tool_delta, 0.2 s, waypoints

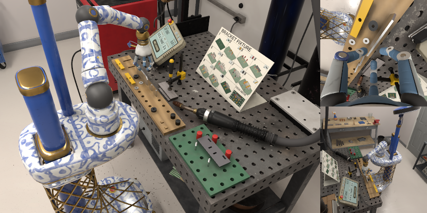R -85 916 1367, 0 100 -1, 87 0 49, 34, tips 0 -25 147, 22 12 146, -21 13 146. Base. Camera 1031, 0 66 75, 100 0 0

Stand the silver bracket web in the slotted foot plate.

R525503507500502504501t500500500i500500500m500500500
